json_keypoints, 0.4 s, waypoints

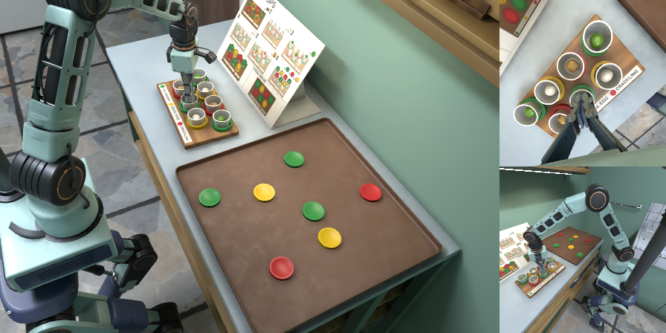R 443 311 71, 1 0 -100, -56 -83 0, 0. Base. Camera 135 -652 918, 31 57 -76, 89 -45 4
{"arm": {"points": [442.6, 311.4, 191.5, 448.9, 319.5, 71.5, 437.7, 302.9, 71.4]}, "base": [0.0, 0.0, 0.000]}

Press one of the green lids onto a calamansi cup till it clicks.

{"arm": {"points": [442.8, 311.6, 206.4, 449.1, 319.6, 86.4, 437.7, 303.2, 86.4]}}
